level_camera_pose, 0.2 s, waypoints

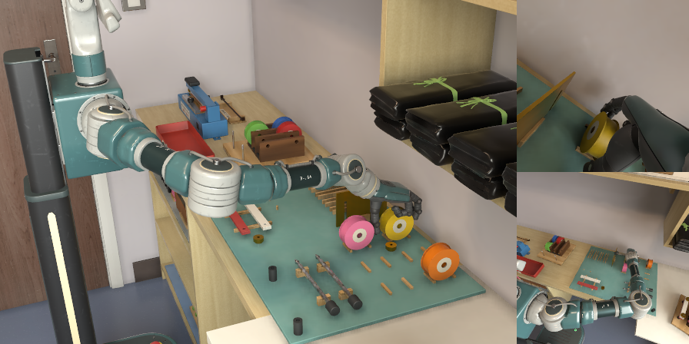R 289 779 1353, 20 98 7, 92 -21 34, 83, tips 15 -2 124, 24 96 125, 6 96 125, -10 40 66, -21 39 59. Base. Camera 833, -2 43 90, 100 4 0
R572695588520598507592479534083t500500500i500500500m500500500r500500500l500500500 B500500500

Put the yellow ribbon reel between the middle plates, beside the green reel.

R572695588520598507592479534069t500509500i500495500m500495500r500500499
